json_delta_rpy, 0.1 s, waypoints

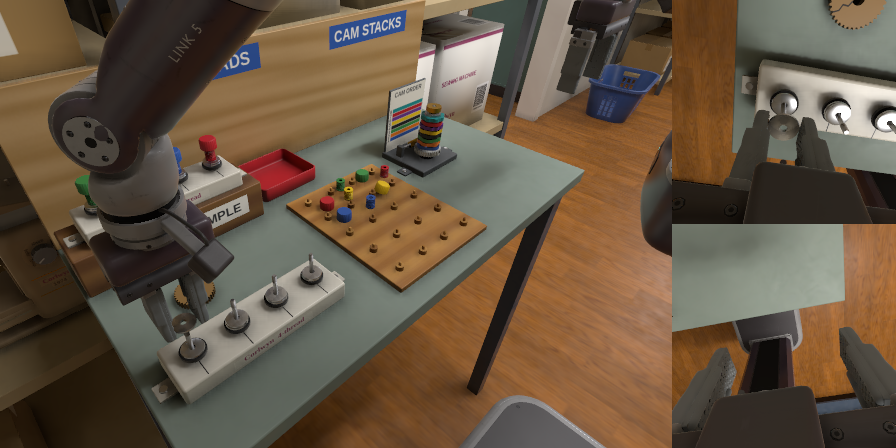R 331 -159 212, 0 0 -100, 0 -100 0, 94. L 411 562 98, -1 0 -100, -1 -100 0, 27. Base. Camera 87 637 454, 58 -53 -62, -67 -74 1

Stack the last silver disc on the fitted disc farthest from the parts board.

{"right": {"position": {"x": -0.1, "y": 0.1, "z": 0.0}, "rotation": {"roll": 0.1, "pitch": -0.1, "yaw": 0.0}}, "left": {"position": {"x": 0.1, "y": 0.7, "z": -6.7}, "rotation": {"roll": -0.1, "pitch": -0.2, "yaw": -0.2}, "grip": 0.22}, "base": {"forward": -0.2, "left": -0.1, "turn_left": 0.0}}
